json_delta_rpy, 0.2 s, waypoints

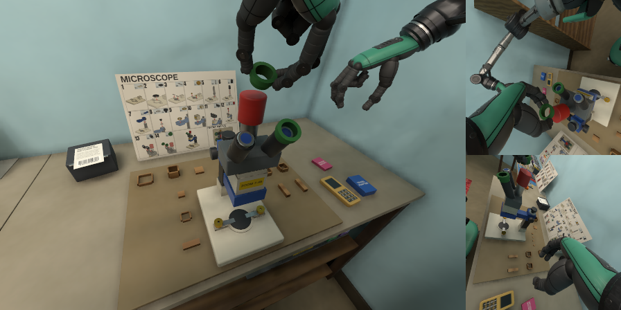R 503 -404 303, 0 0 -100, 45 89 0, 43, tips 15 18 124, 23 76 125, 6 76 125, -10 40 66, -22 39 60. L 410 -125 395, 52 4 -85, 34 91 25, 28, tips 16 -25 124, 24 -69 125, 7 -68 125, -10 -43 56, -22 -42 51. Base. Head -14 26. Camera 182 -23 442, 76 -22 -60, -24 -97 5

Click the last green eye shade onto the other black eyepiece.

{"right": {"position": {"x": 0.0, "y": 0.2, "z": 0.1}, "rotation": {"roll": -0.1, "pitch": 0.0, "yaw": 0.0}, "thumb": {"thumb_x": 0.0, "thumb_y": -0.5, "thumb_z": -0.2}, "index": {"index_x": -0.2, "index_y": -0.4, "index_z": 0.0}, "middle": {"middle_x": 0.0, "middle_y": 0.7, "middle_z": 0.0}, "ring": {"ring_x": 0.0, "ring_y": 0.0, "ring_z": -0.2}, "little": {"little_x": 0.6, "little_y": 0.1, "little_z": 0.1}}, "left": {"position": {"x": -38.2, "y": 18.9, "z": -25.2}, "rotation": {"roll": 3.0, "pitch": -0.1, "yaw": -5.0}, "grip": 0.14, "thumb": {"thumb_x": 1.5, "thumb_y": -18.0, "thumb_z": -5.0}, "index": {"index_x": -1.3, "index_y": 8.5, "index_z": -2.1}, "middle": {"middle_x": -0.3, "middle_y": 9.5, "middle_z": -3.5}, "ring": {"ring_x": -0.1, "ring_y": -0.2, "ring_z": -0.3}, "little": {"little_x": 0.4, "little_y": 0.0, "little_z": 0.0}}, "base": {"forward": 0.0, "left": 0.1, "turn_left": 0.0}, "head": {"pan": 0.1, "tilt": 0.0}}
